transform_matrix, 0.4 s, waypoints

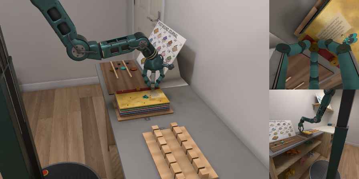R 549 23 76, 0 -1 -100, -98 -19 0, 20, tips 0 -18 152, 16 9 152, -16 9 152. Base. Camera 212 -948 630, 21 84 -49, 97 -25 0
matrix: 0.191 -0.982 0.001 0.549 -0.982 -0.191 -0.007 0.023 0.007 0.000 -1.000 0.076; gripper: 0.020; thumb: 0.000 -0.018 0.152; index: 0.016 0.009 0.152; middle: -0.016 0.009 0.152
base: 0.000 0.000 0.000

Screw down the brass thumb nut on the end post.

matrix: 0.190 -0.982 0.001 0.550 -0.982 -0.190 -0.008 0.023 0.008 0.001 -1.000 0.077; gripper: 0.027; thumb: 0.000 -0.023 0.153; index: 0.020 0.012 0.153; middle: -0.021 0.012 0.152
